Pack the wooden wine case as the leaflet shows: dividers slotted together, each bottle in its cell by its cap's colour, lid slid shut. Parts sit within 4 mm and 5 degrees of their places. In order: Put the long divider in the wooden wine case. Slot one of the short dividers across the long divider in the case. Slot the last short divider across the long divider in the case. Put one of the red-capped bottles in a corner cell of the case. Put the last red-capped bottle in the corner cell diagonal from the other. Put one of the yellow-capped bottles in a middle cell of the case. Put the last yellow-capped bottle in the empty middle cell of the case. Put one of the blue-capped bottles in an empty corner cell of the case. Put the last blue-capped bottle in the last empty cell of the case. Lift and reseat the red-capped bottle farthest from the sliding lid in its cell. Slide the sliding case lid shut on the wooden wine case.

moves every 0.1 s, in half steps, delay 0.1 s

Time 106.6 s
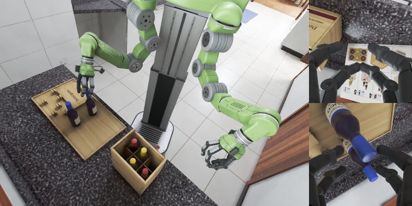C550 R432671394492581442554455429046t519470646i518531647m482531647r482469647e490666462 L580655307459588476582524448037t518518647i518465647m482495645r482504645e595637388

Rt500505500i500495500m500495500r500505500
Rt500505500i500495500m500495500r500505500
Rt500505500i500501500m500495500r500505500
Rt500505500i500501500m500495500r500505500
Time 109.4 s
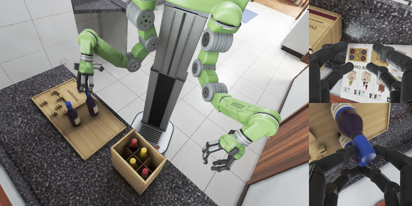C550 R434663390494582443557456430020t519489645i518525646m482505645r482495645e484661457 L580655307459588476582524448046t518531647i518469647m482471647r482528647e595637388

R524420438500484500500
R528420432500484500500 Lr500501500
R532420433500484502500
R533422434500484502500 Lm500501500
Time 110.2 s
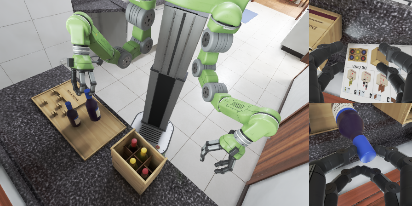C550 R447632360506583445573459445020t519489645i518525646m482505645r482495645e473636434 L580655307459588476582524448054t518535647i518466647m482465647r482536647e595638389

R557446431498482502500
R563450430498482502500
R567454431500482502500
R570458434500482502500
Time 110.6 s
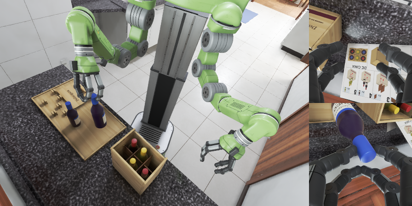C550 R460621344512584447580460455020t519489645i518525646m482505645r482495645e475626421 L580655307459588476582524448054t518535647i518466647m482465647r482536647e595638389

R574464437498482502500i500467486
R577468440498480502500
R581474442500480502500
R586482446500482500500
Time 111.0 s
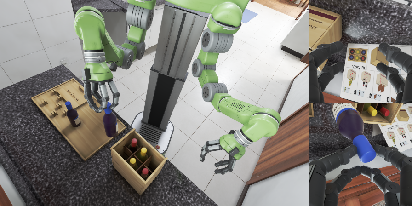C550 R477614329518584449586462467020t519489645i518525646m482505645r482495645e480619409 L580655307459588476582524448054t518535647i518466647m482465647r482536647e595638389

R590490449498482500500
R591496451498482502500
R590498455498482502500
R591502459500484502500
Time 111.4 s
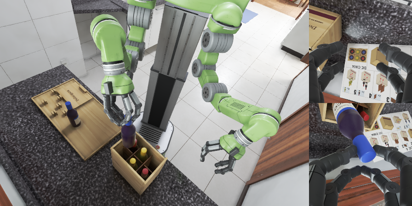C550 R496613318523585453591464478020t519489645i518525646m482505645r482495645e489616399 L580655307459588476582524448054t518535647i518466647m482465647r482536647e595638389

R588506463500484502500
R577508468498486500500
R563506475498488500500
R543504483498492500500 L497496505
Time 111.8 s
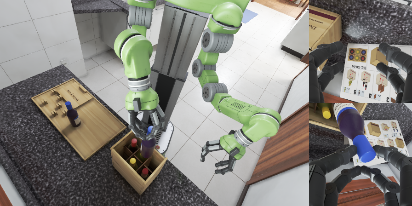C550 R515615309527586456593465489020t519489645i518525646m482505645r482495645e497613393 L580655307459588476582524448054t518535647i518466647m482465647r482536647e595638389

R526502492498494500500
R511500498
hold
hold
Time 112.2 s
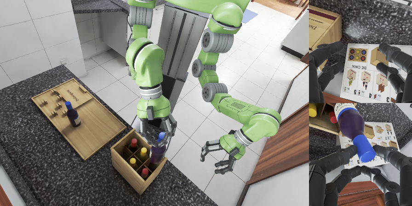C550 R520616307528586456594465492020t519489645i518525646m482505645r482495645e499613392 L580655307459588476582524448054t518535647i518466647m482465647r482536647e595637389

hold
hold
hold
R499494506
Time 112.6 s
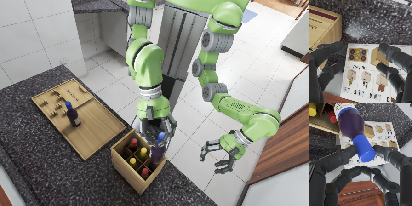C550 R520616307528585456593465492020t519489645i518525646m482505645r482495645e499613392 L580655307459588476582524448054t518535647i518466647m482465647r482536647e595637389

R496494507
hold
hold
hold
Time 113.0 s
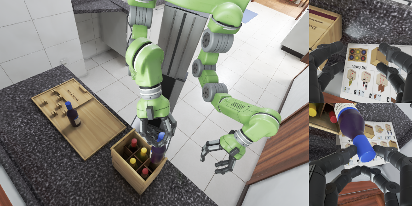C550 R520616307528585456593465492020t519489645i518525646m482505645r482495645e499613392 L580655307459588476582524448054t518535647i518466647m482465647r482536647e595637389

hold
R501516504502500502500
R505540505501500504500
R507554506
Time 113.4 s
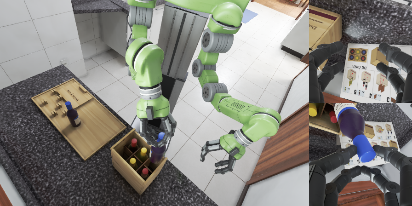C550 R520619307527586456594467492020t519489645i518525646m482505645r482495645e500616393 L580655307459588476582524448054t518535647i518466647m482465647r482536647e595637389

R505556505t499523487i501468486
R503556505i501468486
R503554507i501468486
R501554506i501468486
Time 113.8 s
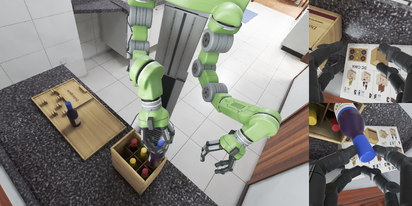C550 R522631307526586456594467492020t518489645i518525646m482505645r482495645e501626396 L580655307459588476582524448054t518535647i518466647m482465647r482536647e595637389

R497560505i501468486
R497576505
R495592505
R495596505
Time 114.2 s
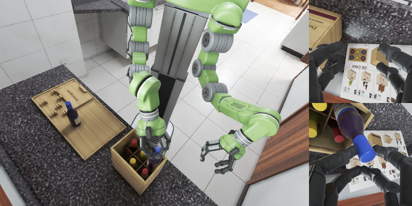C550 R522647307526586457594467492020t518489645i518525646m482505645r482495645e500637400 L580655307459588476582524448054t518535647i518466647m482465647r482536647e595637389

R495592505
R497578505
R499558506
R499536504
